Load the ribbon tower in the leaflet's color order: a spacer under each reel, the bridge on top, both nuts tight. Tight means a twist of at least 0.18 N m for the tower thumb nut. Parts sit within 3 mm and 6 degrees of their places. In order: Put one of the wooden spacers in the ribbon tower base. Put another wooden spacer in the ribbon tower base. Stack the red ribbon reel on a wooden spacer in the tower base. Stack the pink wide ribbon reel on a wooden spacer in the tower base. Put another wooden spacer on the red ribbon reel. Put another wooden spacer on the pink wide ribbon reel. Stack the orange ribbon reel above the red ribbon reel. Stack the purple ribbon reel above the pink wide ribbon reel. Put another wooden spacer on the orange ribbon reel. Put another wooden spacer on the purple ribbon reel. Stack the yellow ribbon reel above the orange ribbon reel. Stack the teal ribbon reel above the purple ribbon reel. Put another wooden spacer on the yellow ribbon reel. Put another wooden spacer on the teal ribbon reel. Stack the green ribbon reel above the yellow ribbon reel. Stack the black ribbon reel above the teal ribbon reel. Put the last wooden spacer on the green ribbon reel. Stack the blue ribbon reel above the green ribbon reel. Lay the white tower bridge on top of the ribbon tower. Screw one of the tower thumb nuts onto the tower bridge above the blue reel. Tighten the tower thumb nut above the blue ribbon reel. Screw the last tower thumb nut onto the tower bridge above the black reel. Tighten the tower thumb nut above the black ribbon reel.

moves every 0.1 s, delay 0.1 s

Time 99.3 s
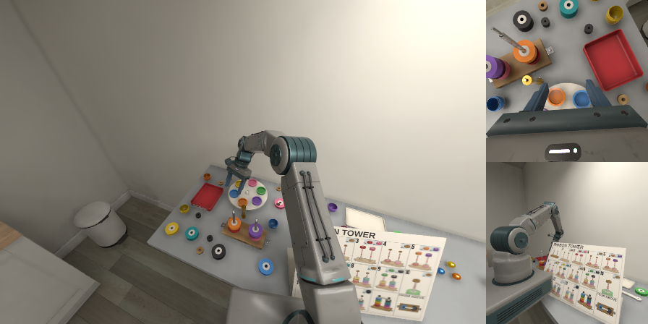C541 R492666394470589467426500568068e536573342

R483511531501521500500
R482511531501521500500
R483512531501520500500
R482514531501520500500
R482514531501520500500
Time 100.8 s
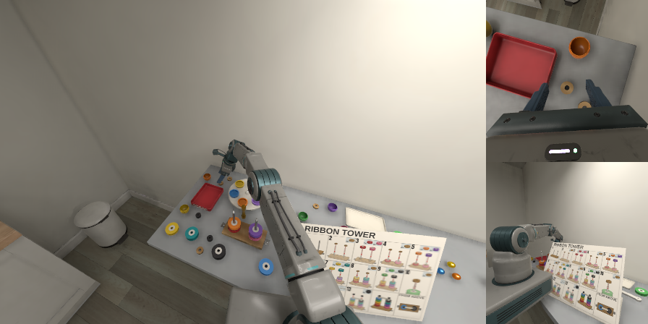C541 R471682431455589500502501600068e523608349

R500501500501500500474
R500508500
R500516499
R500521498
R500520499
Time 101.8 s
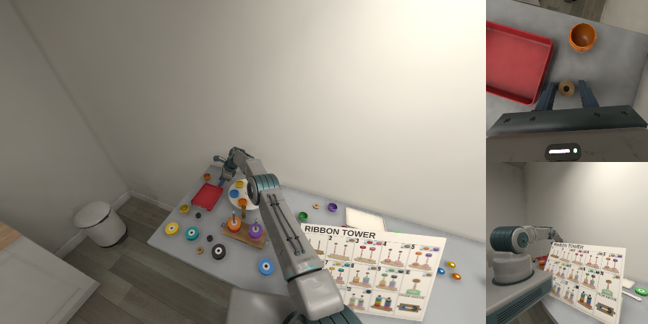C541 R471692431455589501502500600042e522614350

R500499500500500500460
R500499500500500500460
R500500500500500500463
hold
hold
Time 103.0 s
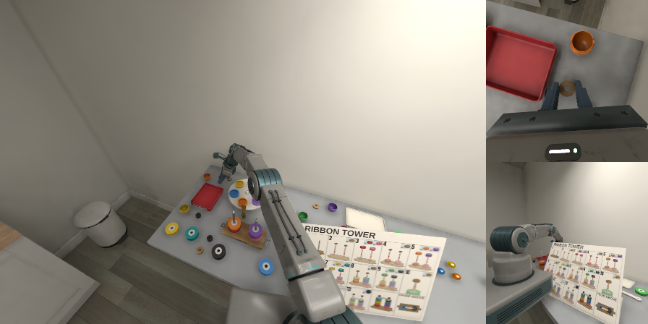C541 R472685430455589500500500600028e523605349

R513459461500482500500
R514464456500480500500
R514470455499479500500
R514477455499479500500
R514480455499478500500e515466485
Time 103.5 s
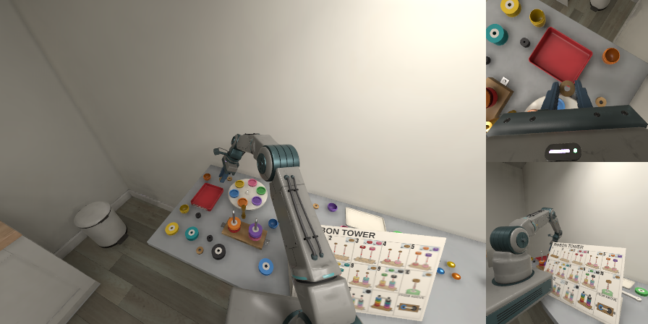C541 R477666412457589488472499596028e530578343

R515482454499479500500e514469485
R515483455499479500500e512471484
R514486455499479500500e509474483
R514487455500479500500e508475483
R514489455500479500500e507477482
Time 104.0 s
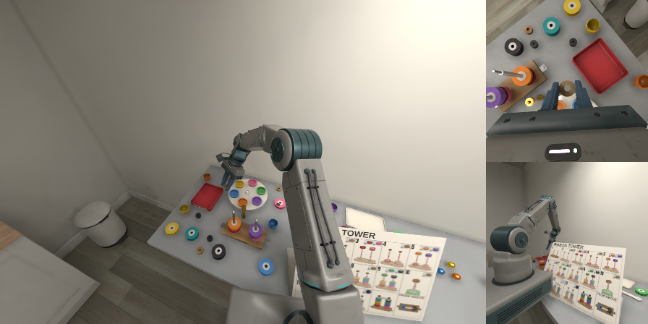C541 R484657389464589473440499580028e536561334

R515490456499479500500e507478482
R515492456499478499500e505480483
R515494457499479499500
R513497461499481500500
R511500468499485500500
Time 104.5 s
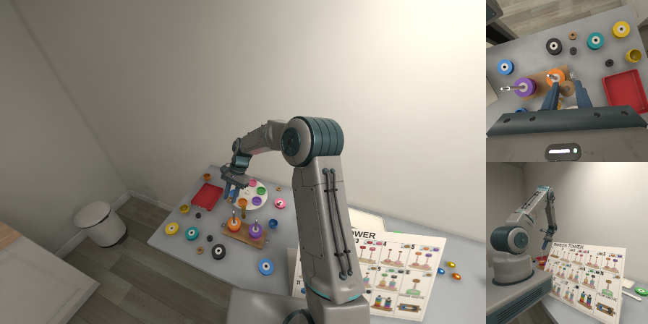C541 R492653366476589462415500553028e539550325

R507502481500490500500
R503503492
hold
hold
hold
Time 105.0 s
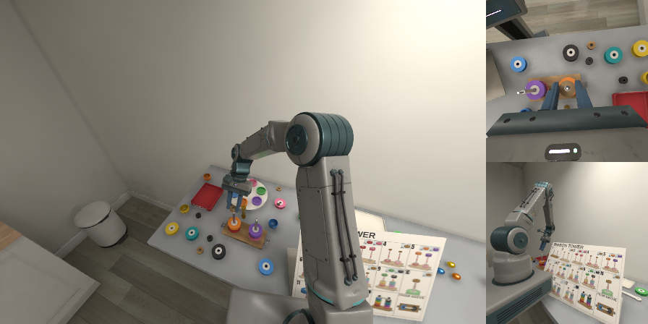C541 R495653358482589459408500539028e540547322

hold
R500501500
R501503500
R501505500
R500505500
R500505500
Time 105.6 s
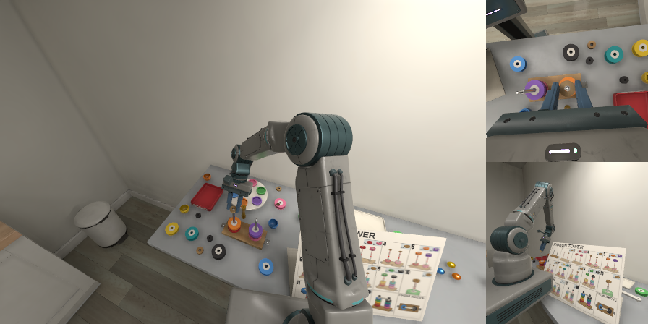C541 R495654358482589459408500539028e540547322

R500505500
R500505500
R500505500
R500505499
R500506499
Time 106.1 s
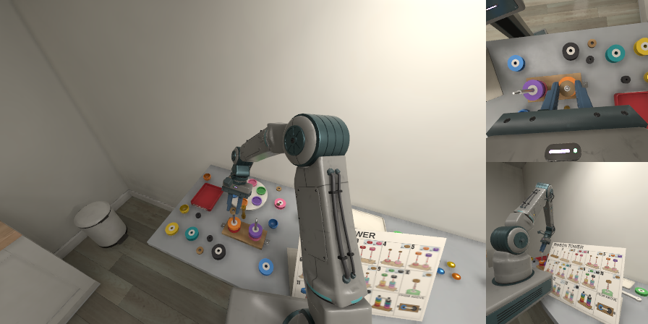C541 R495657358482589459408500539028e540548324

R500505500
R500504500
R501503500
R501504500
hold
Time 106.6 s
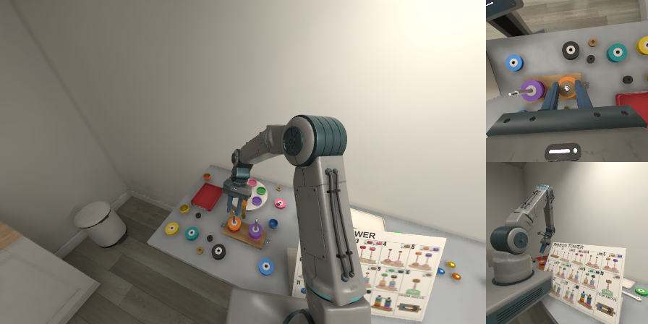C541 R495659358482589459408500539028e540549325

hold
hold
R500507500
R500516500
R500525500
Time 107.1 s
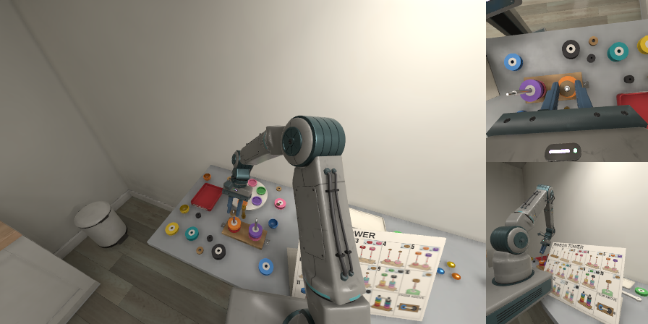C541 R495662358482589459408500539028e539550326

R500529500
R500529499
R500526500
R500519500
R500512500
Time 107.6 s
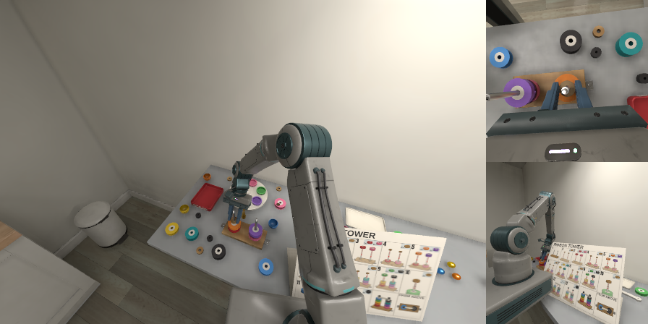C541 R495675358482589458408500539028e538557332

R500506500
hold
hold
R500501500500500500514
hold
hold
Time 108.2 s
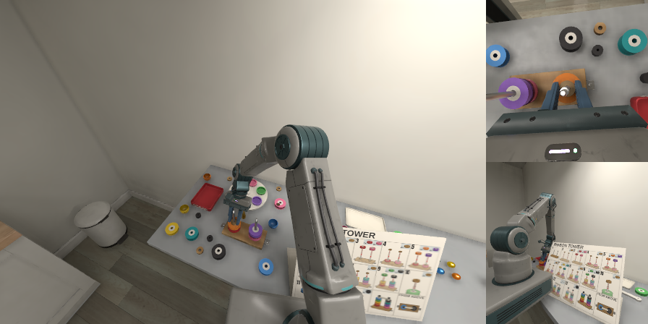C541 R495678358482589459408500539037e538559333

R500500499
hold
hold
R500497500
R500491500
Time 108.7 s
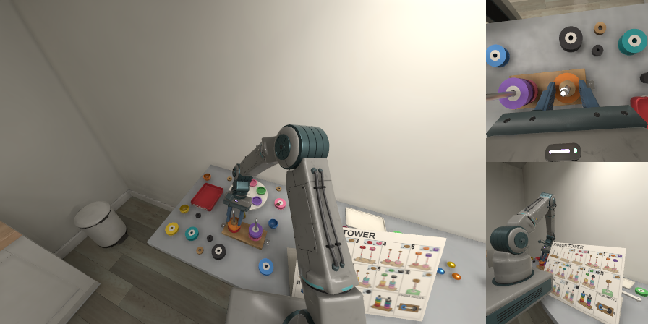C541 R495678358482589459408500539042e538559333

R503481505
R509472513500502500500
R518468520500506500500
R529469524500511500500
R538475523500515500500
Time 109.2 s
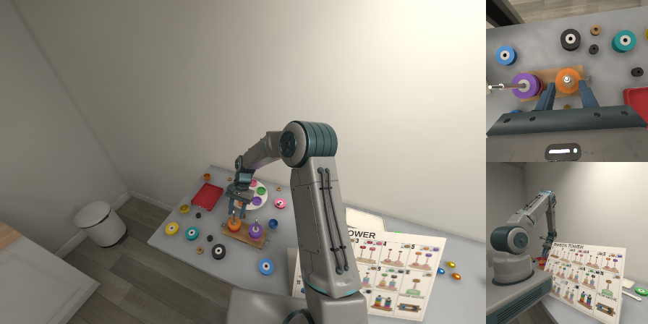C541 R498668362481589460410500543042e541555330

R543483522500518500500
R545491519499519500500
R544496517499519500500
R544500515500519500500
R543503513500519500500
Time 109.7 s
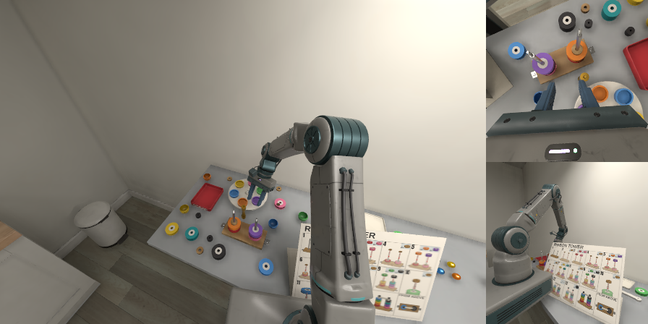C541 R519660373470589466426500567042e552551326

R544505512500519500500
R544507512500519500500
R544508511500519500500
R543510511500519500500
R544511510500519500500e525507499
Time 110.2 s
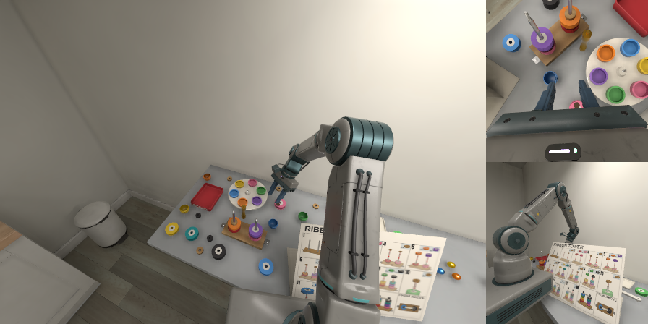C541 R541662379460589478452500588042e563552325

R544512510500519500500e525508499
R544513510500519500500e524508499
R544514510500519499500
R545515509500520499500
R545516509501520500500
